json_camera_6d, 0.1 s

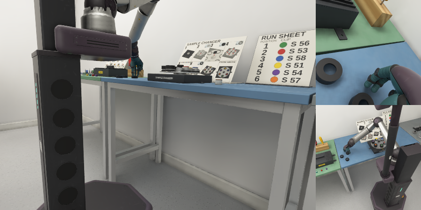R -168 -221 1311, -4 99 17, 20 -16 97, 63, tips 15 8 124, 24 86 126, 6 86 125, -10 40 66, -22 39 60. Base. Camera 861, 3 -98 -17
{"arm": {"position": [-0.168, -0.221, 1.311], "rotation": [-0.978, -0.073, 0.195, 0.204, -0.156, 0.966], "gripper": 0.063, "thumb": [0.015, 0.008, 0.124], "index": [0.024, 0.086, 0.126], "middle": [0.006, 0.086, 0.125], "ring": [-0.010, 0.040, 0.066], "little": [-0.022, 0.039, 0.060]}, "base": [0.000, 0.000, 0.000]}

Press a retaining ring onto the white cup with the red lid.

{"arm": {"position": [-0.168, -0.215, 1.313], "rotation": [-0.978, -0.073, 0.195, 0.205, -0.157, 0.966], "gripper": 0.063, "thumb": [0.015, 0.008, 0.124], "index": [0.024, 0.086, 0.126], "middle": [0.006, 0.086, 0.125], "ring": [-0.010, 0.040, 0.066], "little": [-0.021, 0.039, 0.060]}, "base": [0.000, 0.000, 0.000]}
